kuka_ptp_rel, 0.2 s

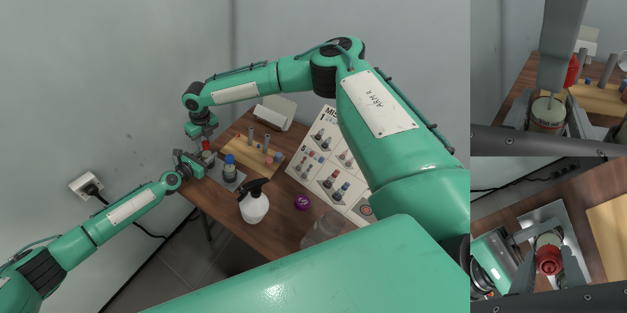R joints 96 19 -115 80 99 -68 36, 660 -79 127, 1 0 -100, 39 -92 1, 32. L joints 44 21 -75 81 109 4 119, 669 -94 71, 58 -80 -13, -81 -58 -1, 45. Torso joints 633. Base. Head -18 49. Camera 130 -24 670, 62 -20 -76, -31 -95 0

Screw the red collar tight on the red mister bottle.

R: PTP_REL {A1 1.44, A2 -0.60, A3 -2.17, A4 0.06, A5 1.74, A6 1.34, A7 23.64}
R: GRIP(22.4)
L: PTP_REL {A1 0.39, A2 0.15, A3 -0.48, A4 0.21, A5 1.29, A6 0.31, A7 -0.86}
L: GRIP(35.6)
SET_torso({t1 -1.4})
